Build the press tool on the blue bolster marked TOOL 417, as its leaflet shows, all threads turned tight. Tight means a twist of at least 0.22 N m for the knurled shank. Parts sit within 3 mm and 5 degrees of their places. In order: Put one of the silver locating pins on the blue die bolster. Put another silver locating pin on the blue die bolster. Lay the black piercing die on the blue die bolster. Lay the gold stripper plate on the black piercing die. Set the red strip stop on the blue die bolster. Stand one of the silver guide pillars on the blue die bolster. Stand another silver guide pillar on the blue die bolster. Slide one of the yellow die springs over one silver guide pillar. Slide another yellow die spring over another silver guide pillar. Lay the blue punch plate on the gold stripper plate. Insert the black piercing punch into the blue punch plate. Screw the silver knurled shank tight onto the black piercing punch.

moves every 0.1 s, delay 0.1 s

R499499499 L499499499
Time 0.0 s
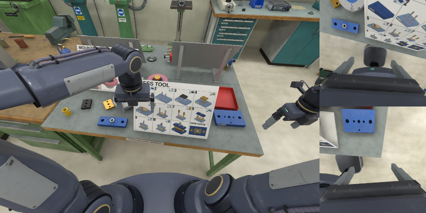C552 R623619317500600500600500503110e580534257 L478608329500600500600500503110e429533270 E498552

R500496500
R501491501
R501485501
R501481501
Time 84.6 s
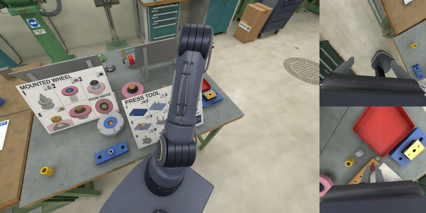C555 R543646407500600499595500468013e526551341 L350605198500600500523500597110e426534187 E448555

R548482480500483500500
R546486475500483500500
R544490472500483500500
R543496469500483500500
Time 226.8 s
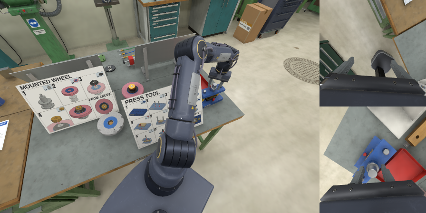C555 R587652395500600499408500540050e528565353 L349605198500600500523500597110e426534187 E448555

R500471499500499500540
R500472497500496500540
R499476496500491500540
R499480494500486500540
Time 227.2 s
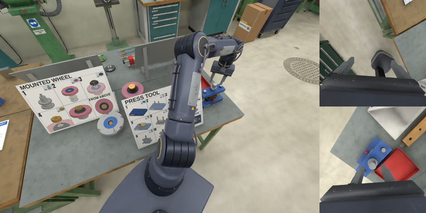C555 R587642395500600499407500536050e527561350 L349605198500600500523500597110e426534187 E448555

R497484492500483501540
R496482491500481501529
R495478491500481500500
R495476492500484500500
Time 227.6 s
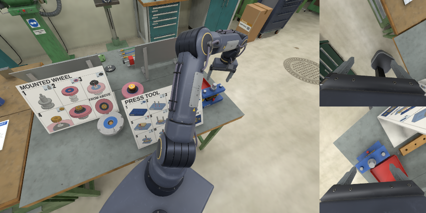C555 R585634392500600500401500511100e527555345 L349605198500600500523500597110e426534187 E448555

R495476492500486500500
R496480494500490500500
R498484495500494500500
R499490497499496500500
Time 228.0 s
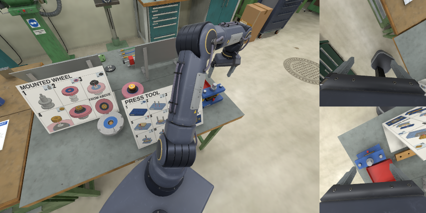C555 R583625390500600500400500492100e526549339 L349605198500600500523500597110e426534187 E448555

R499495498
R499498499500499500500
R500498499
hold
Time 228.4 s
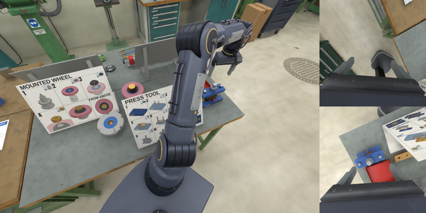C555 R582623389500600499401500489100e526548338 L349605198500600500523500597110e426534187 E448555

hold
hold
hold
hold
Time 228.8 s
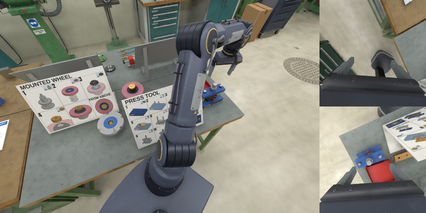C555 R583623389500600499401500489100e526548338 L349605198500600500523500597110e426534187 E448555

hold
hold
hold
hold
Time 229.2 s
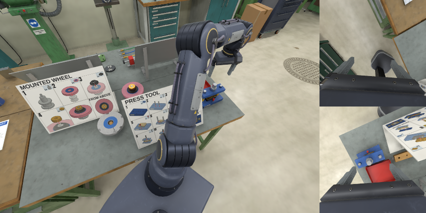C555 R583623389500600499401500489100e526548338 L349605198500600500523500597110e426534187 E448555

done
